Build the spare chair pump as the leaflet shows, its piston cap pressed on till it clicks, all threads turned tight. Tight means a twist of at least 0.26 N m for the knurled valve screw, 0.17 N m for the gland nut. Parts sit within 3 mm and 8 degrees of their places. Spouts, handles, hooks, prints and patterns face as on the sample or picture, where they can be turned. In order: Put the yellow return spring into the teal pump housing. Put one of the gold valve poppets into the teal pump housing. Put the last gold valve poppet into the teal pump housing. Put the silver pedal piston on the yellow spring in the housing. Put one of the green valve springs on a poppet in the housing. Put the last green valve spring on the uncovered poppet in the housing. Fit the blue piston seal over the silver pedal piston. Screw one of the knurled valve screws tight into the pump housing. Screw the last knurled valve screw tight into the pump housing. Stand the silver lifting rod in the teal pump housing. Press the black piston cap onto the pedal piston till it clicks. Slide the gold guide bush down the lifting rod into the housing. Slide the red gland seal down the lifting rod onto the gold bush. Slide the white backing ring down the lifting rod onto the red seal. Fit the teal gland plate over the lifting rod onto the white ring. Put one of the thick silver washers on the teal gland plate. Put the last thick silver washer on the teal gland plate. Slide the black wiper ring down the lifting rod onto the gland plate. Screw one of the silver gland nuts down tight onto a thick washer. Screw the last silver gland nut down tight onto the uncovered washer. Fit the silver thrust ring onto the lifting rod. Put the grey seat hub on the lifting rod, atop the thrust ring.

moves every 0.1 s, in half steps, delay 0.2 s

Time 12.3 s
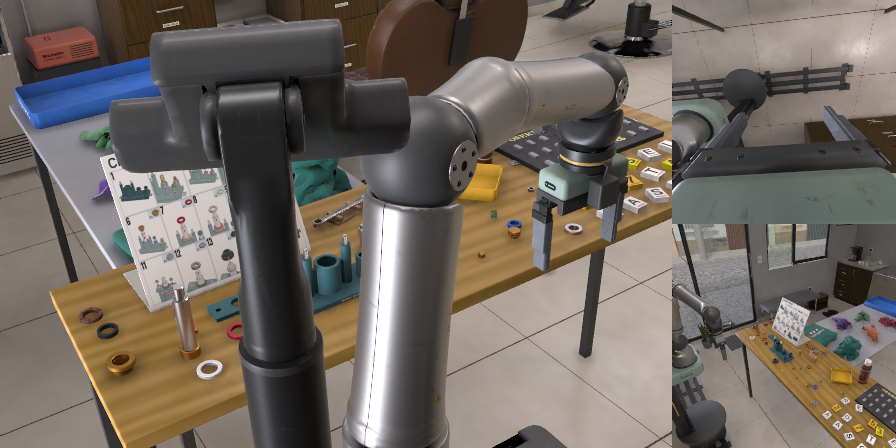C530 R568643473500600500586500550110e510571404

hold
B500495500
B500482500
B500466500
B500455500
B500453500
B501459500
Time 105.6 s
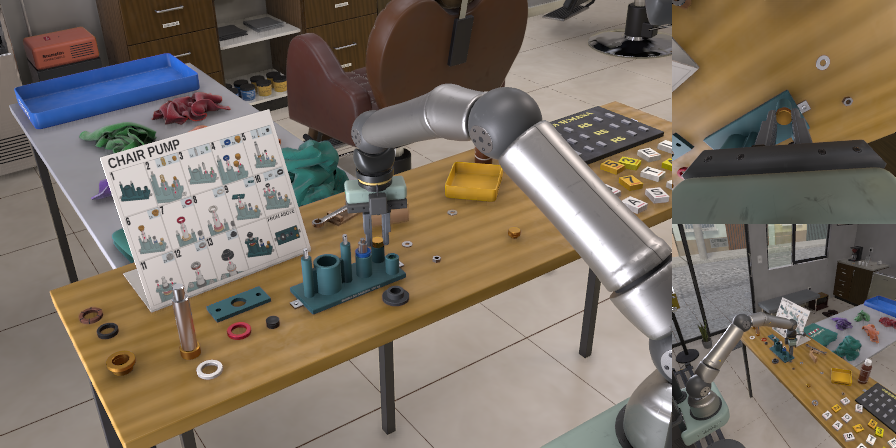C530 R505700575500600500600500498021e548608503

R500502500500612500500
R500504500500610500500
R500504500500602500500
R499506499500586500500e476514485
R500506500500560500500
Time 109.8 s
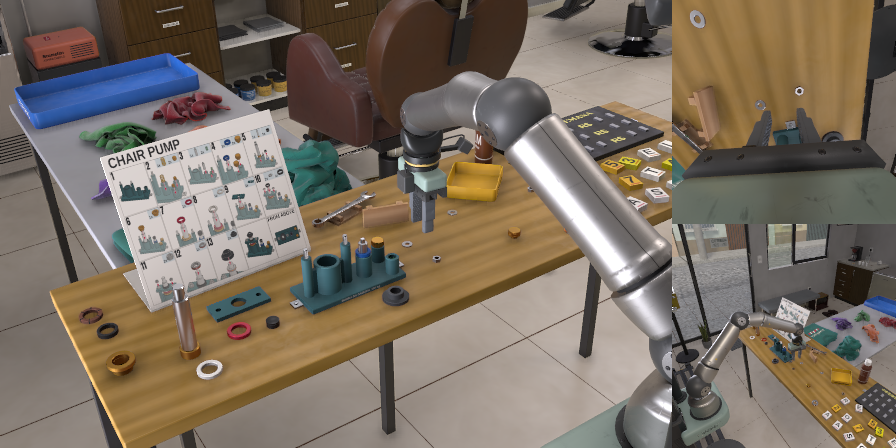C530 R528695582500600500542500409036e551604500

R541502512500464500500
R543504513500464497500
R543502513500464500500
R543502513500462500500
R544502512500462500500
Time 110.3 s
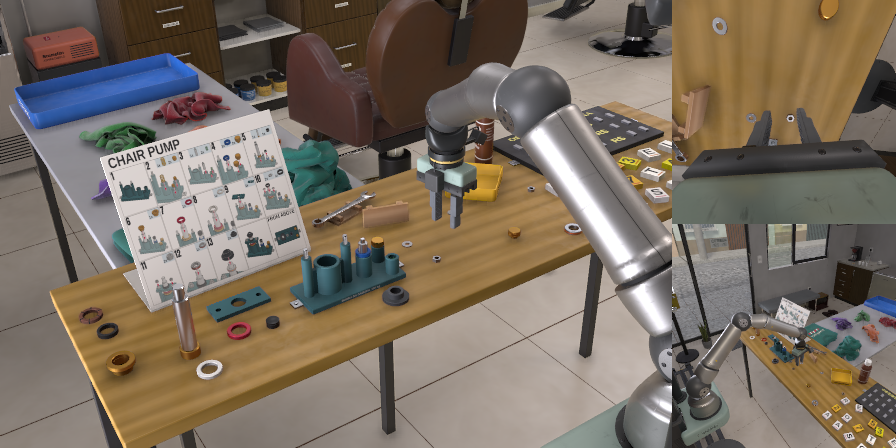C530 R540696585500600500571500430036e558601504

R541504512500464500500
R543504513500464500500
R543504513500464500500
R543504513500464500503
R544502512500462500500
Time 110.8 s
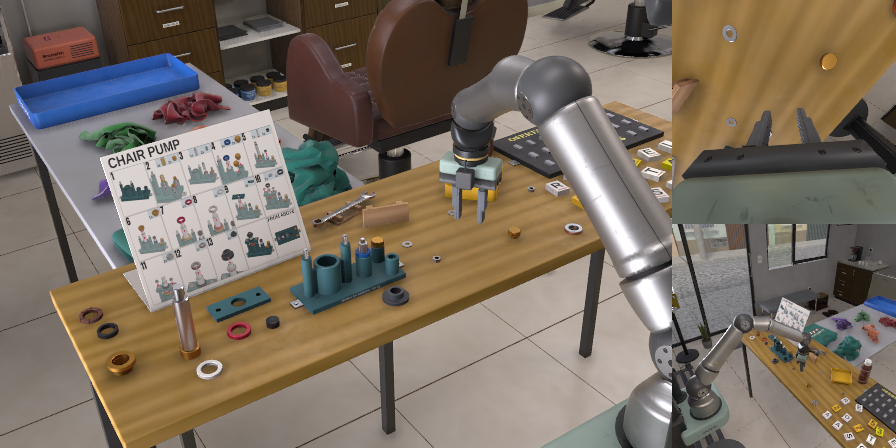C530 R552697589500600500591500459036e566600507

R543504513500462500500
R543506513500464500500
R543506513500464500500
R544506512500464500500
R541508512500464500500
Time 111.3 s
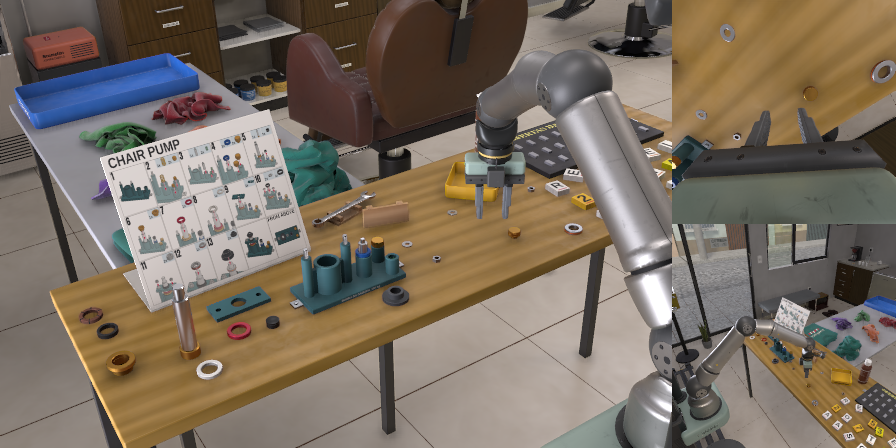C530 R564698592500600500600500494039e573599511

R537510510500468500500
R530512509500474500500e510506510
R521512507501482499500e503506508
R511510503501490499500
R506506500500496500500
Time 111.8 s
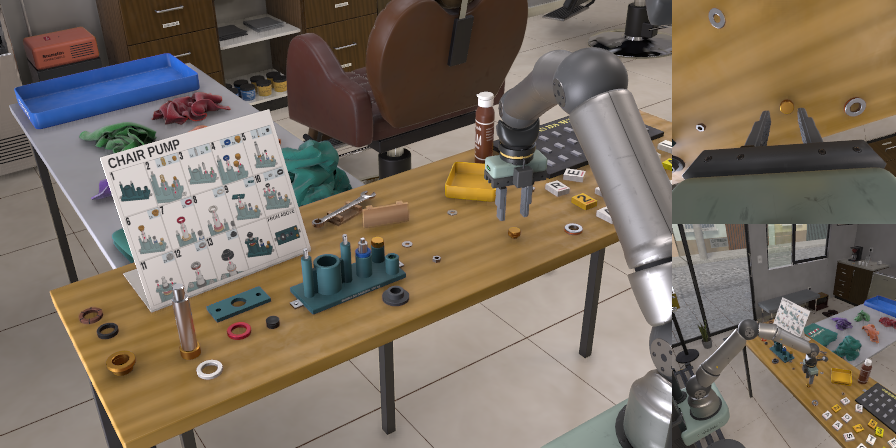C530 R574700595500600500597500523039e580600514

hold
hold
R500500500
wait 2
R500508500
R500518497499500499500
R498528496
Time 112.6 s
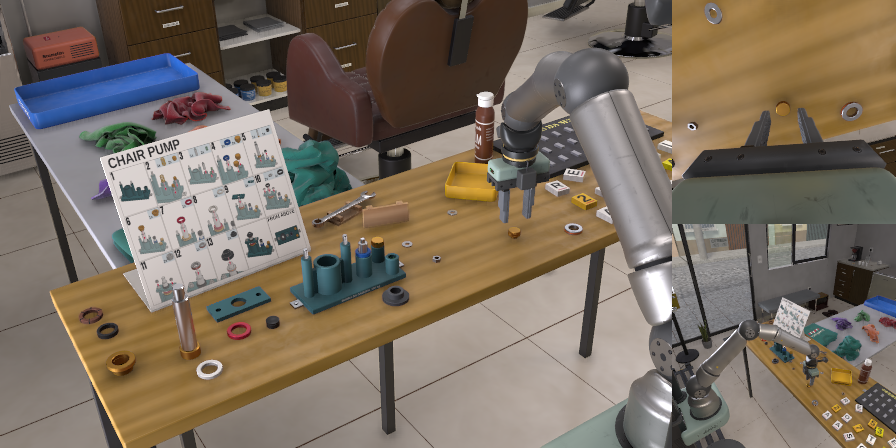C530 R575702595500600501596500526039e580600515

R498534496500500500497
R499530499
R500520500
hold
R500502500
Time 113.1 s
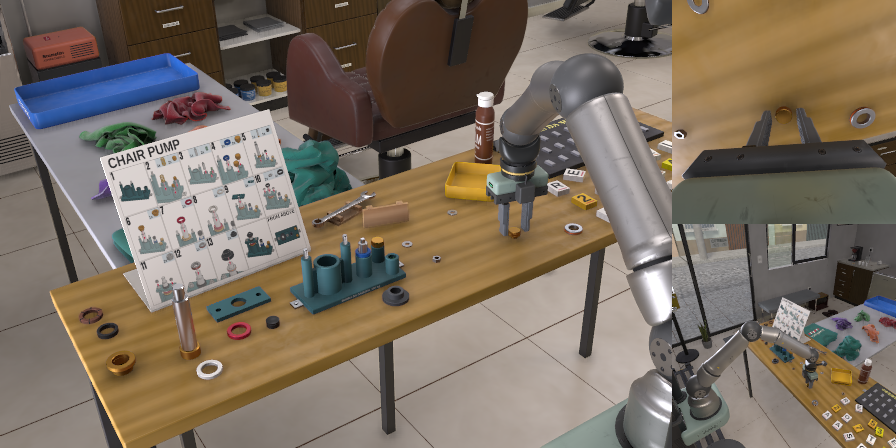C530 R575709594500600500596500526036e580603517

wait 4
R500500500500500500464
hold
hold
hold
R500494500
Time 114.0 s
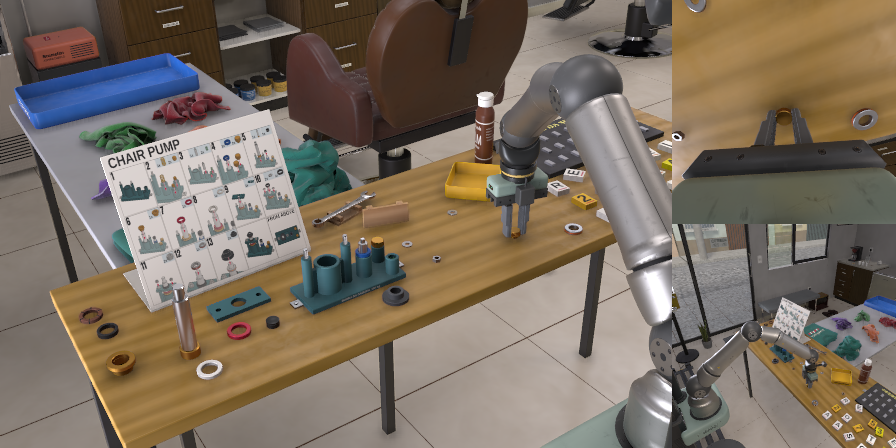C530 R575710594500600500596500526022e579604517

R500486500
R500470500
R500452500
R500438500
R500434500
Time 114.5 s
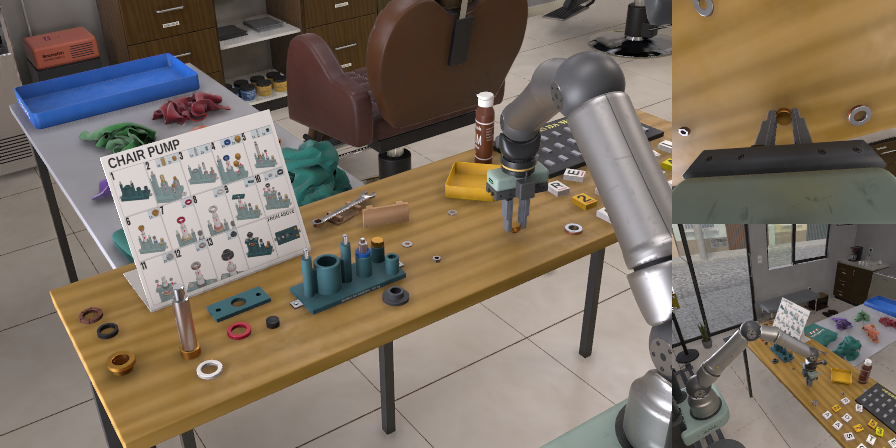C530 R575705594500600500596500526021e580602516

R500444500
R500462500
R500480500
hold
R500500500
